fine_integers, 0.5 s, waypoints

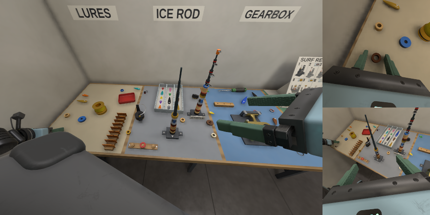R 414 -51 332, 38 68 -63, 87 -49 0, 110. L 239 663 20, 60 34 -73, 50 -87 0, 47. Base. Head 26 46. Camera 202 35 504, 63 30 -72, 44 -90 0
41355,-5056,33239,-21559,-12603,-10319,10956,23879,66344,2038,-26657,-7098,-10604,4701,0,0,0,4520,8000

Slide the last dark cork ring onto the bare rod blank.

41405,-4975,33281,-21558,-12605,-10317,10956,23879,66344,2638,-26689,-7118,-10564,2283,-30,-2,0,4552,7926
